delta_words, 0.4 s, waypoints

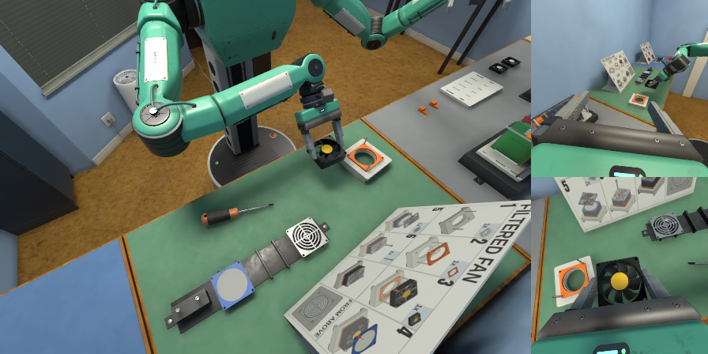R 151 522 445, 29 77 -57, -89 0 -46, 79. L 558 306 751, -43 18 -88, -85 23 47, 110. Base. Camera 630, -3 83 56, 100 4 0

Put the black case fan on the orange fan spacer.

R right 117 down 4 away 51 ccw 10 tipright 1 close 4 L right 0 tipaway 0 B500500500
